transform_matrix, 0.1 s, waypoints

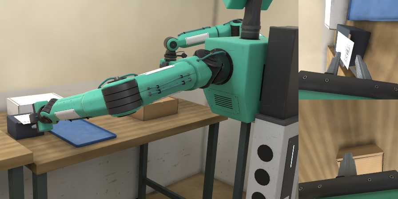R 618 -140 144, 0 1 -100, -100 0 0, 0. L 573 660 86, 90 -7 -42, -42 3 -91, 36. Base. Camera -781 1307 571, 71 -66 -25, -67 -74 5
right matrix: -0.004 -1.000 0.003 0.618 -1.000 0.004 0.007 -0.140 -0.007 -0.003 -1.000 0.144; gripper: 0.000
left matrix: -0.074 -0.424 0.903 0.573 -0.997 0.031 -0.067 0.660 0.001 -0.905 -0.425 0.086; gripper: 0.036
base: 0.000 0.000 0.000

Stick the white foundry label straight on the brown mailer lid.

right matrix: -0.004 -1.000 0.009 0.615 -1.000 0.005 0.009 -0.140 -0.009 -0.009 -1.000 0.145
left matrix: -0.073 -0.429 0.900 0.578 -0.997 0.030 -0.067 0.660 0.002 -0.903 -0.430 0.084
base: 0.001 0.000 0.000
